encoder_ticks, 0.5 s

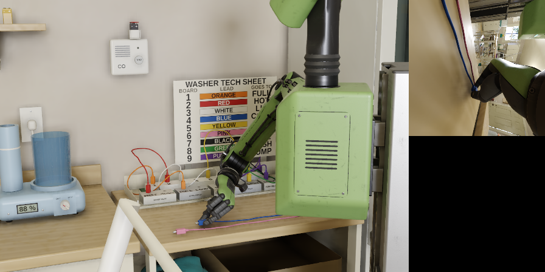R joints -54 100 85 64 -21, 369 -389 18, 64 43 -64, -55 83 1, 1, tips 15 34 124, 16 57 126, 6 44 65, -10 42 56. Torso joints 667. Base. Camera 26 1054 542, 23 -96 -19, -97 -23 -1
1438,3190,3020,2777,1814,1,15,34,124,16,57,126,6,44,65,-10,42,56,667,0,0,2048

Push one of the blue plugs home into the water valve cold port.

1546,3084,2989,2858,1833,0,16,39,123,17,52,125,6,44,66,-10,42,59,669,0,0,2048
